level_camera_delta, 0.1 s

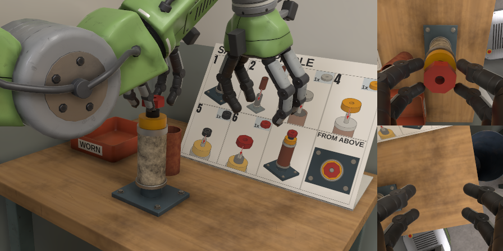R 123 172 613, 22 95 22, 71 0 -70, 60, tips 18 -38 147, 18 38 147, -18 38 147, -18 -38 147. L -55 205 738, 0 100 1, -59 1 -80, 40, tips 18 27 146, 18 -28 147, -18 -28 146, -18 27 147. Camera 1268, 2 32 95, 100 -5 0

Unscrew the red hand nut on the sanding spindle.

R500500500500500500501t500500500i500500500m500500500r500500500 L500500500500556500500t500500500i500500500m500500500r500500500
